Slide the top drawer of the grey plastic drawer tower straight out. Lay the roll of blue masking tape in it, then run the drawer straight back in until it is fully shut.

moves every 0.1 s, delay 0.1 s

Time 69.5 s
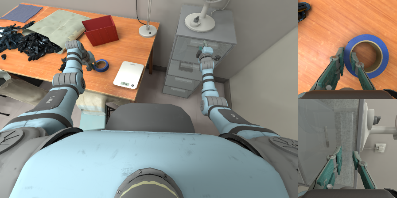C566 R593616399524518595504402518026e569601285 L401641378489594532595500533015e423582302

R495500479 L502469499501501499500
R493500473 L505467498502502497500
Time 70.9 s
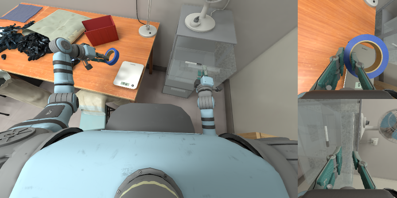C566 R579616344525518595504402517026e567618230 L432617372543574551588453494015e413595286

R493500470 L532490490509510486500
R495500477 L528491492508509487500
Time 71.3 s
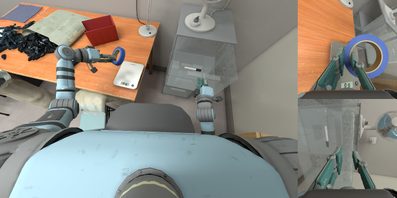C566 R576616331524518595504402517026e565616217 L445613368563558552576439476015e413598282

L506498498502502497500
L502499499
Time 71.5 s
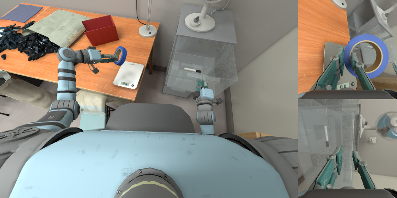C566 R575616329524517595504402517026e565615215 L448612368567554551572437472015e413599281

hold
hold
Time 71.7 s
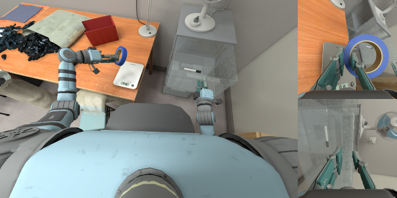C566 R575616329524517595504402517026e564615214 L448612368568553551571436471015e413599281

R501500499498499500524 L504499499501501498500
L508497497502502497500
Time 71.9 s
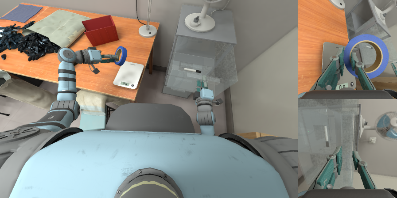C566 R575616329524517595504402517026e565615214 L448612368568553551571436471015e413599281

L515494495504504494500
R500500499499500501500 L521492493506507491500
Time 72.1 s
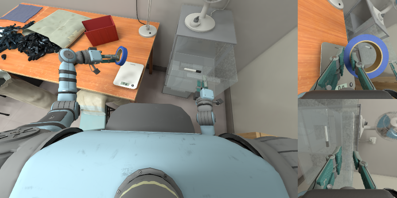C566 R575616329524518595504402517034e565615214 L450612367570551551570435469015e414600280

R499500497 L527491491508509488500
R498500493 L530490489509509486500
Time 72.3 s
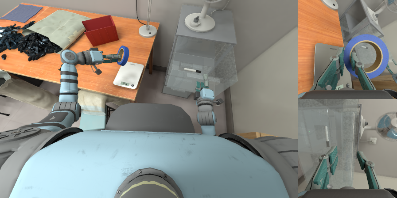C566 R575616329524519595504402518050e565615214 L454610366575544550564433464015e414601280

R495499488500498501500 L532489489509510486500
R492498484500497503500 L533488488509510486500
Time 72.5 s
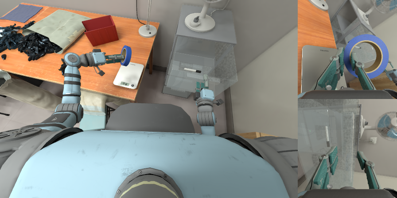C566 R575616327524519595505402518050e565614213 L460608364581534547556430456015e416603278

R489497484499494506500 L534488488509510486500
R486496487499491509500 L533488487509510485500
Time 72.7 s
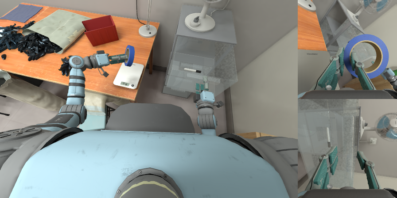C566 R573616324521519596506402518050e565613210 L466606362587523543545428448015e420605278

R484495493499488511500 L533489487509510485500
R483496498498487513500 L533488487509510485500
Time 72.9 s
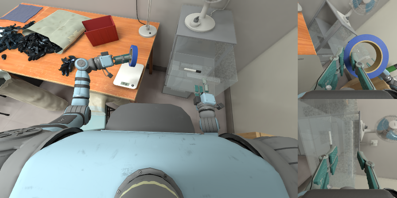C566 R571615321515521597511403520050e569611207 L473604359592512538534427440015e423606278

R483496502497487514500 L533489487509510486500
R483497505496487515500 L532489487509510487500
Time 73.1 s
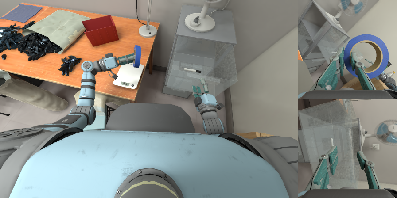C566 R567614321504523597517404522050e575609206 L480601356595499532522429434015e428608278

R483496506495486515500 L533488487509510486500
R483495506494486514500 L533488487509510486500
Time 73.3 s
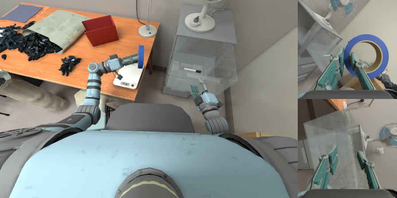C566 R564614321494526596525407526050e581607208 L486599354596488526511431428015e433609279

R483494505493487514500 L533488486509510486500
R483493505492488513500 L531489486509510487500
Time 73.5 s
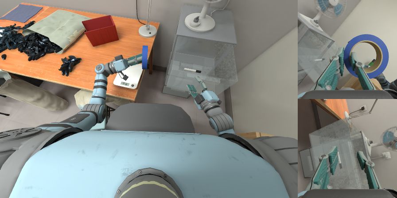C566 R560613323482528594532411533050e588605212 L493596351596476518498436423015e439609281

R482491504491488513500 L528489487508509488500
R481489503491488513500 L525490489507507490500
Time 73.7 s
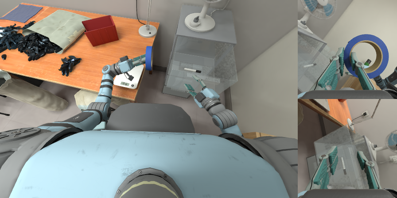C566 R557611324472531591537416540050e593603216 L500594348594466509487442420015e445608283

R481487502490488513500 L518493492505505493500
R480486501490488513500 L511496495503504496500
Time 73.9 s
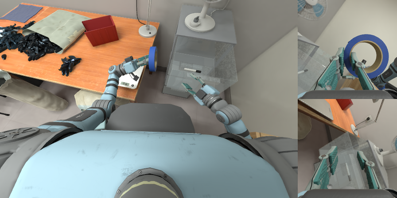C566 R553609324462534586541423548050e598602220 L505592346591458503478447418015e450606285

R480485500489489513500 L505498497502502498500
R479484500489489513500
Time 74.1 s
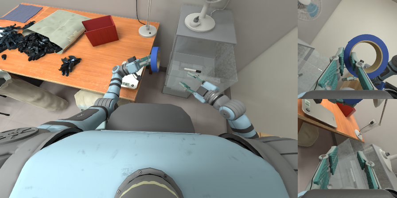C566 R549607325453536580543430557050e601600225 L508591345589455499474450417015e452605286

R480483499490489512500
R480483498489489513500
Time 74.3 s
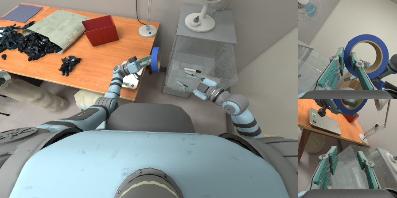C566 R545604324444537574545439565050e602600230 L508591344589454498473451417015e452605286

R481483498489489513500
R481482498489488513500
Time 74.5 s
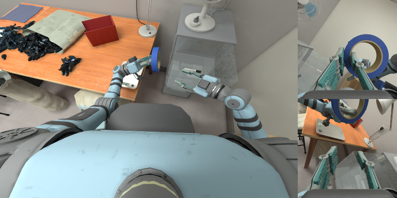C566 R541601324436537567545448573050e602601235 L508591344589454498473451417015e453605286

R481481498489488512500
R482481497489489512500
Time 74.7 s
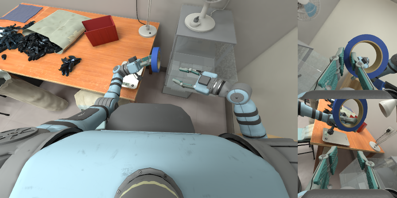C566 R537597324427536558543458580050e601602240 L508591344589454498473451417015e452605286

R482482497489489513500
R482482497489489513500
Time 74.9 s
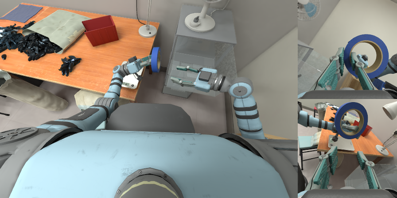C566 R533593323420534550540468586050e599603246 L508591344589454498473451417015e452605286

R482482497490489512500
R483482497490490512500
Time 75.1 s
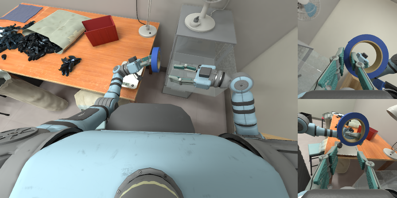C566 R530590322414530541535478591050e596605251 L508591344589454498473451417015e452605286

R485484497491491511500
R487486497491491509500
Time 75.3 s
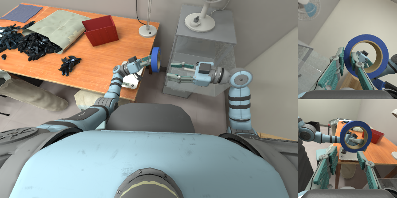C566 R526586322409525532530488595050e592606256 L508591344589454498473451417015e452605286

R491490498494494506500
R494493499496496504500
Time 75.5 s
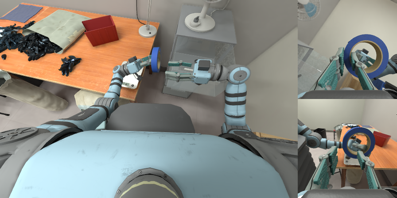C566 R523583321405520525525496597050e588607259 L508591344589454498473451417015e453605286

hold
hold
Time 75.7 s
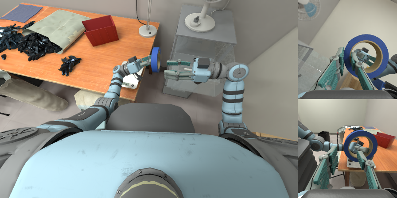C566 R522582321404518522522499598050e586608261 L508591344589454498473451417015e453605286

R500500500
hold
hold
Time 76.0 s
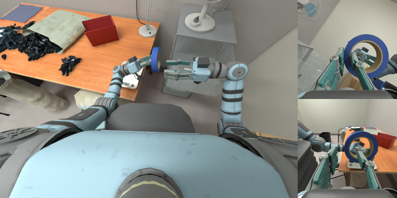C566 R522582321404518521521500598050e586608262 L508591344589454498473451417015e452605286

R497500501
R493501502
R487501503500500501500
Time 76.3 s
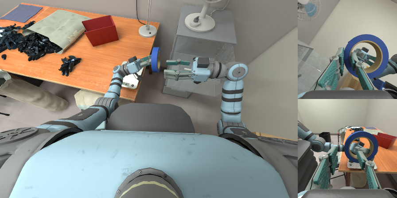C566 R521582321404518521521500598050e585608262 L508591344589454498473451417015e452605286

R483502503
R481502504
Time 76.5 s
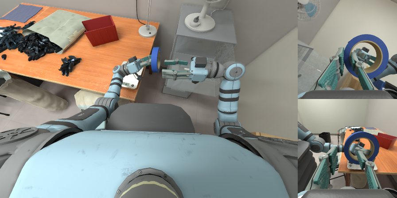C566 R519582322404517521521500598050e581609263 L508591344589454498473451417015e452605286

R481502504
R483502504
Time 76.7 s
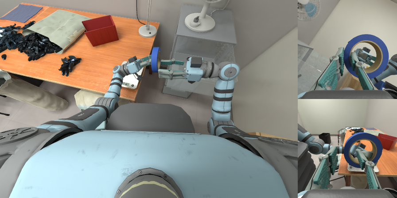C566 R515583323404517521521500598050e576611264 L508591344589454498473451417015e453605286

R486502503
R491502501
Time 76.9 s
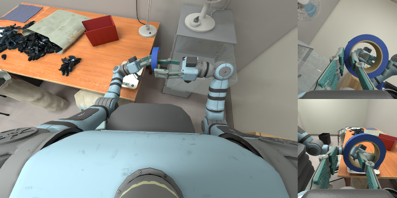C566 R511583324404517521521500598050e570612266 L508591344589454498473451417015e453605286

R495501501
R498500500
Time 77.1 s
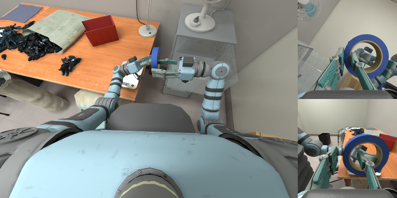C566 R509583324404517521521500598050e567613266 L508591344589454498473451417015e453605286

hold
hold
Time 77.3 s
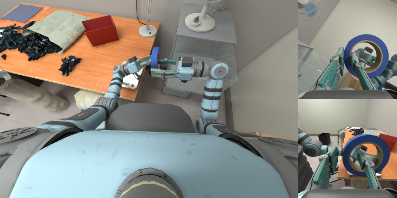C566 R508584324404517521521500598050e566613266 L508591344589454498473451417015e453605286

R500500500500500500460
R500500500500500500460
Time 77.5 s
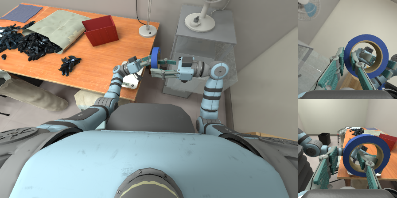C566 R508583324404517521521500598050e566613266 L508591344589454498473451417015e452605286

R500500500500500500460
R500500500500500500467
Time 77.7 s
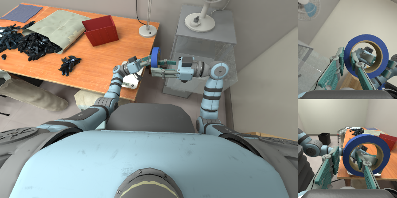C566 R508584324404517521521500598033e566613267 L508591344589454498473451417015e452605286

hold
hold
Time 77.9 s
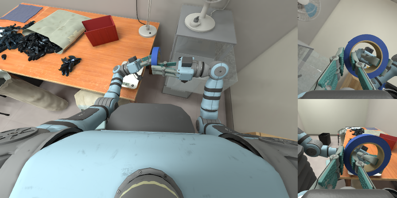C566 R508584324404517521521500598015e566613266 L508591344589454499474451417015e453605287

hold
hold
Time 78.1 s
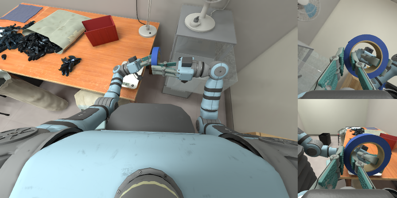C566 R508584324404517521521501598015e566613266 L508591344589454498474452417015e453605287

L500500499499501500534
hold
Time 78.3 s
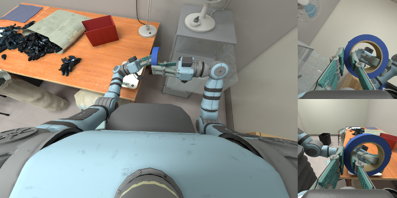C566 R508584324404517521521501598015e566613266 L508591344589454498474452417015e453605287

hold
hold
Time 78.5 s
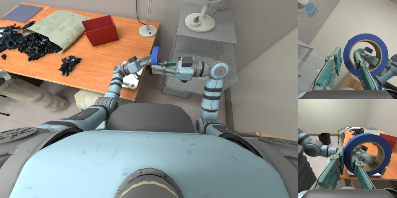C566 R508584324404517521521500598014e566613267 L508591344589454498473451417040e453605287

hold
hold
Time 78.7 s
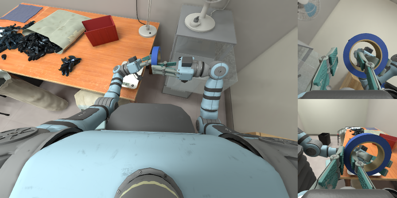C566 R508584324404517521521500598014e566613267 L508591344589454498473451417050e453605287

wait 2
R502499499 L498500500
R505499498 L494501501
R511499499500500499500 L488502502
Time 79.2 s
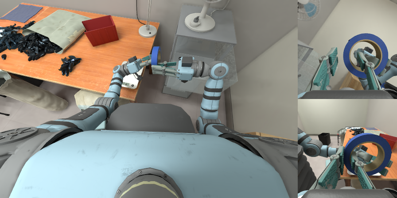C566 R509583324404517521521500598014e566613266 L508591344589454498473451417050e452605287

R518499502500501497500 L482503504
R524501509499502493500 L475504505500500500540
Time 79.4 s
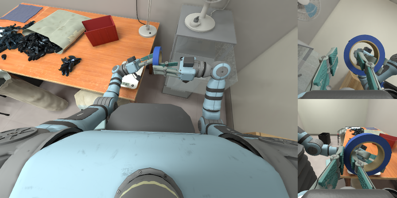C566 R511583324404518521521500598014e569612266 L506591345589454498473451417050e451604287

R528504516499503489500 L471506506500500500540
R529507523498503486500 L470505506500500500540
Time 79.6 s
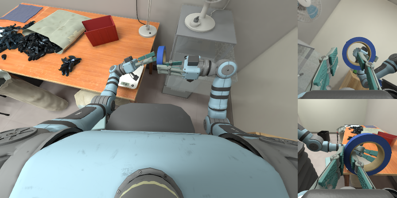C566 R516583325405522522523500597014e575610267 L501592346589454498473451417050e448604289

R530511529498504483500 L472504506500500500540
R531513533498505481500 L478503505500500500540
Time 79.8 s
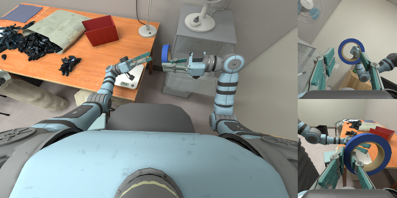C566 R522585330408531523524499597014e580606271 L495593347589455498473451417074e444602291

R532514534498505479500 L485503504500500500527
R534516534497505478500 L492501502
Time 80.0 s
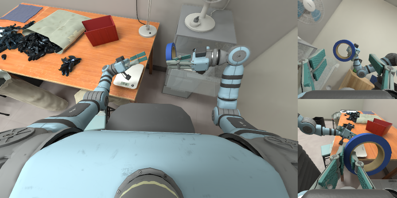C566 R528587336413542525526497596014e581602276 L490594348589455499473451417113e441600293

R536519533497505478500
R537523532497505478500
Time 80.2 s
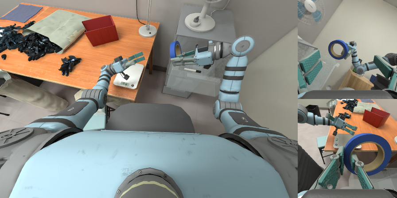C566 R535590343420555526528495596014e581598282 L488595349589455499473451417120e440599294

R537527530497505479500
R536533526496505479500
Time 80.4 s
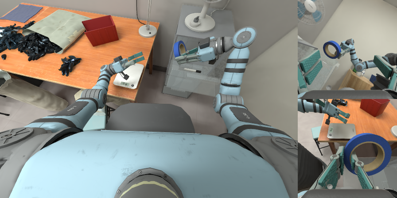C566 R542595349429566526530494595014e580594287 L488595349589455499473451417120e440598294

R536539523496504478500
R532542519495502478500
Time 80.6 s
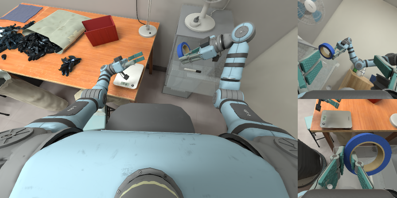C566 R550601355439575526531493595014e579591290 L488595349589455499473451417120e440598294

R527544515494501479500
R522546512493500479500
